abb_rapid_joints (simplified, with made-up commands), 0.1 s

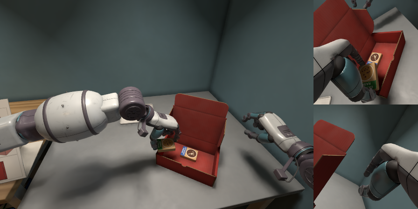R joints 25 33 11 128 40 -37 0, 697 -322 198, 74 18 -65, 62 17 76, 15, tips 22 33 153, 23 83 155, 9 54 93. L joints 98 45 -76 117 69 -58 11, 645 8 126, 3 0 -100, -48 88 -2, 48, tips 22 -12 153, 21 -106 154, 9 -55 79. Torso joints 428. Base. Head 5 34. Camera 228 8 600, 83 7 -56, 9 -100 0
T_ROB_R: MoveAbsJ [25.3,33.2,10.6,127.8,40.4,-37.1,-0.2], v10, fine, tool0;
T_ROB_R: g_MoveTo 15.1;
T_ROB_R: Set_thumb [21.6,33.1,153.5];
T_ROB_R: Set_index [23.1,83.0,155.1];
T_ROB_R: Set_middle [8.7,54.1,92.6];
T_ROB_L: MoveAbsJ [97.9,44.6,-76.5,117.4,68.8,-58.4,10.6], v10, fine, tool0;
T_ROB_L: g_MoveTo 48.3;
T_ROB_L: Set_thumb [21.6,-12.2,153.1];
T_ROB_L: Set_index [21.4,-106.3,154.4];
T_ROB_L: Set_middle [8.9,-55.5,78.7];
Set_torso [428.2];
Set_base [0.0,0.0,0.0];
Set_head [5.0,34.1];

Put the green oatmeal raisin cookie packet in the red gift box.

T_ROB_R: MoveAbsJ [25.2,33.2,10.6,127.8,40.6,-36.9,-0.3], v10, fine, tool0;
T_ROB_R: g_MoveTo 14.6;
T_ROB_R: Set_thumb [21.5,33.9,152.7];
T_ROB_R: Set_index [23.3,83.1,155.2];
T_ROB_R: Set_middle [8.7,54.1,93.2];
T_ROB_L: MoveAbsJ [98.8,41.5,-77.7,114.8,75.2,-57.2,-0.3], v200, fine, tool0;
T_ROB_L: g_MoveTo 33.1;
T_ROB_L: Set_thumb [21.6,-23.9,152.3];
T_ROB_L: Set_index [22.1,-93.9,154.4];
T_ROB_L: Set_middle [8.9,-55.0,79.5];
Set_base [0.1,0.0,0.0];
